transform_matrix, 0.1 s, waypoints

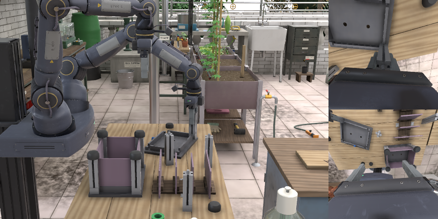R 415 -163 379, 0 0 -100, 0 -100 0, 110. L 616 117 97, 1 0 -100, 37 93 0, 30. Base. Camera 486 -1600 673, 0 96 -29, 100 0 0
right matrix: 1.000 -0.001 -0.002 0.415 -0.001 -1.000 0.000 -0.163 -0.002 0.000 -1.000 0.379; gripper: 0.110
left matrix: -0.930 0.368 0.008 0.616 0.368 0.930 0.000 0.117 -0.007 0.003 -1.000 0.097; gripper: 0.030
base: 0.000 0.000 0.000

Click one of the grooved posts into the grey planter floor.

right matrix: 1.000 -0.001 -0.001 0.416 -0.001 -1.000 0.000 -0.163 -0.001 0.000 -1.000 0.380
left matrix: -0.931 0.365 0.003 0.616 0.365 0.931 0.004 0.118 -0.001 0.005 -1.000 0.097; gripper: 0.044
